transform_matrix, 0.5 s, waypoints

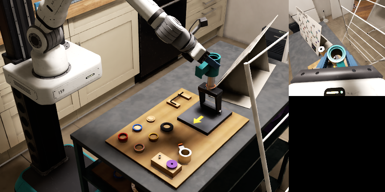R 680 265 312, 37 65 -67, 87 -50 0, 52. Base. Camera 1266 -724 969, -55 60 -58, 74 67 -2
matrix: 0.327 0.869 0.372 0.680 0.580 -0.495 0.647 0.265 0.746 0.004 -0.666 0.312; gripper: 0.052
base: 0.000 0.000 0.000

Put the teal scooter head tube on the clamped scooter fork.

matrix: 0.216 0.943 0.253 0.649 0.625 -0.332 0.707 0.321 0.751 0.005 -0.661 0.360; gripper: 0.042
